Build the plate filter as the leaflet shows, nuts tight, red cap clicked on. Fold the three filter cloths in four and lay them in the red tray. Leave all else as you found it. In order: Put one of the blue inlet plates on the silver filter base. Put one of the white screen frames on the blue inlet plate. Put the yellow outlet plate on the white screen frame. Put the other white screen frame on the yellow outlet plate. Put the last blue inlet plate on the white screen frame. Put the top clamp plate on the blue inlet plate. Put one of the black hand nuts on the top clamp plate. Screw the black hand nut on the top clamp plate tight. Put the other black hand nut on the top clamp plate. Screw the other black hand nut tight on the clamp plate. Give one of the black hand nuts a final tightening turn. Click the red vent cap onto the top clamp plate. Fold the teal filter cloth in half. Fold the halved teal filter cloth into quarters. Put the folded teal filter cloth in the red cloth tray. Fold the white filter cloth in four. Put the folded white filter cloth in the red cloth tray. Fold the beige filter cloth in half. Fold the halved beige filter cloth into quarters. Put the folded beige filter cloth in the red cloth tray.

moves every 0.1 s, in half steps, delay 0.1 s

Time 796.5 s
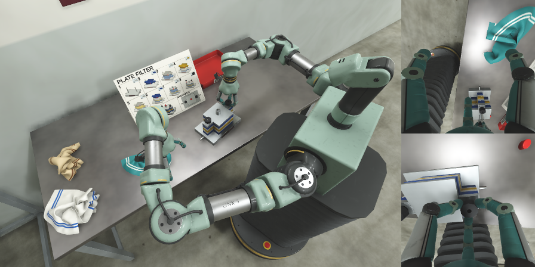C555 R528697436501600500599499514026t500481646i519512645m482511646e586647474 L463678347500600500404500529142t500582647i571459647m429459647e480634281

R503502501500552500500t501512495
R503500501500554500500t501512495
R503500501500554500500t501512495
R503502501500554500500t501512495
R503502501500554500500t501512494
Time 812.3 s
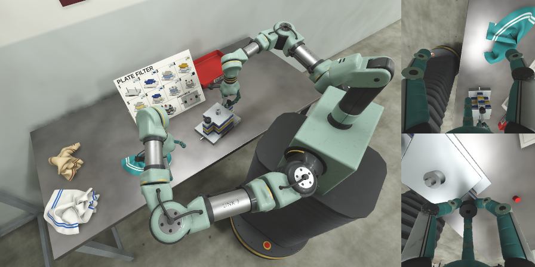C555 R529698436501600501560499580027t500478646i518511646m482510646e587634474 L463678347500600500404500529142t500582647i571459647m429459647e480634281

R503500501503622501500
R503502501503622501500
R503502501503622501500
R503500501500622500500
R503500501500622500500
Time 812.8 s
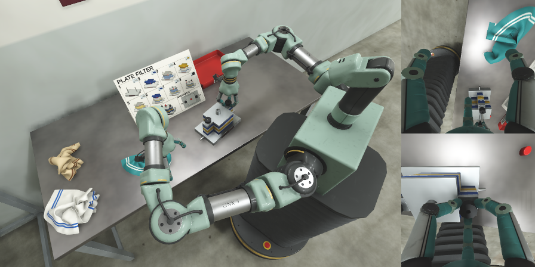C555 R529698436501600501599499511027t500478646i518511646m482510646e587638474 L463678347500600500404500529142t500582647i571459647m429459647e480634281

R503500501500622500500i480487489
R504502500502622499500
R504500500502624499500
R504500500502624499500
R504500500502622499500
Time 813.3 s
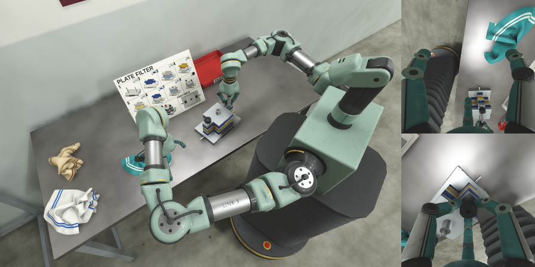C555 R529698436502600500575499434027t500478646i518510646m482511646e587644475 L463678347500600500404500529142t500582647i571459647m429459647e480634280

R504500500502622499500
R504500500502622499500
R504500500502622499500
R504500499502622499500
R504500499503622501500
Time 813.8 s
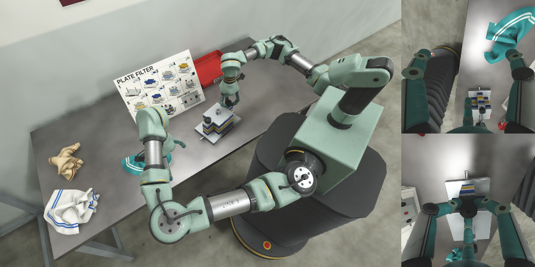C555 R529698436502600500503500400027t500478646i518510647m482511646e586649474 L463678347500600500404500529142t500582647i571459647m429459647e480634280

R504500499501622502500
R504500499501606502500
R502498499500572500500
hold
Ri479489488
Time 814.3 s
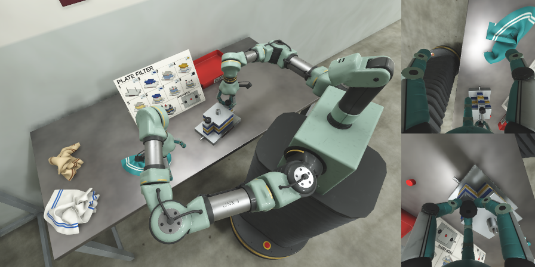C555 R529698436501600499438500421027t500478646i519510647m482511646e586654474 L463678347500600500404500529142t500582647i571459647m429459647e480634280

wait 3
Rt500512495i484491492m514492493
Rt500504499i494497498m505497498
Rt500499500i501500500m499500500
R504500500t500498500i502501500m498501500
R504500500t500497500i503502500m497502500
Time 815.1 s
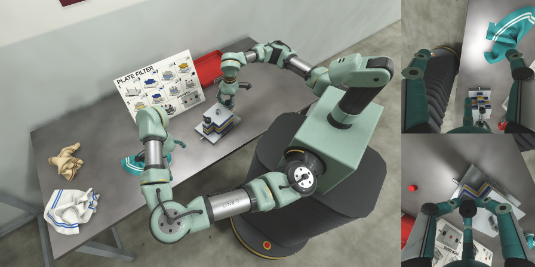C555 R529698436502600499436501423030t500476647i520511647m481511646e585654474 L463678347500600500404500529142t500582647i571459647m429459647e480634280

Rt500497500i503502500m497503500
Rt500495500i505503500m496503500
Rt500497500
Ri502502500
hold
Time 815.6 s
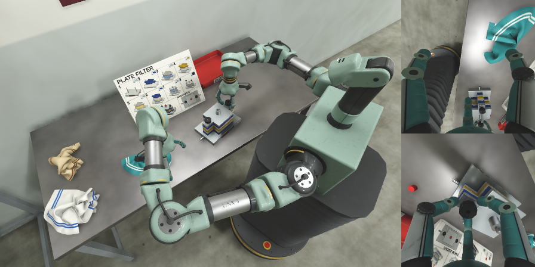C555 R529698436502600499436501423041t500471647i525514647m476514646e586654474 L463678347500600500404500529142t500582647i571459647m429459647e480634280

hold
R502496499501500502500
R504494499501494504500
R504494499501458504500
R504496500501416502500
R504498500501380502500
R504498500500364500500
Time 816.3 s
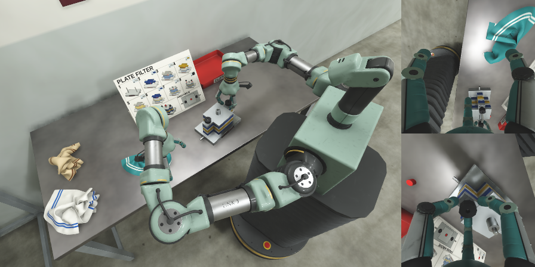C555 R529698436500600500449500414042t500471647i525515647m476514646e586653474 L463678347500600500404500529142t500582647i571459647m429459647e480634280

R504498499498360501500
R502496499500358500500e503470501
R502496499500358500500
R503498501500358500500
R504498500500358500500
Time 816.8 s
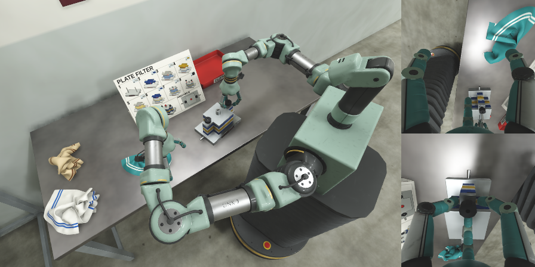C555 R529698436500600500539500408042t500471647i525515647m476514646e587646475 L463678347500600500404500529142t500582647i571459647m429459647e480634280

R504498500500358500500
R504496500500358500500
R504496500500358500500
R503498501500358500500
R502498499500358500500
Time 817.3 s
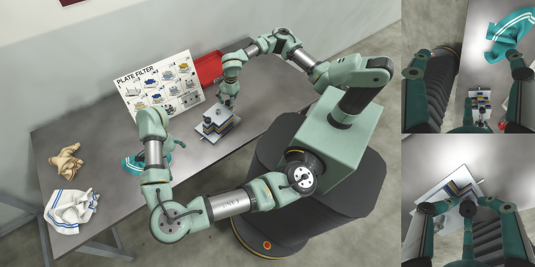C555 R529698436500600500599500488042t500471647i525515647m476514646e588637475 L463678347500600500404500529142t500582647i571459647m429459647e480634280

R502498499500358500500
R502496499500358500500
R504498500500356500500
R503498501500356500500
R504498500499356498500e499486496
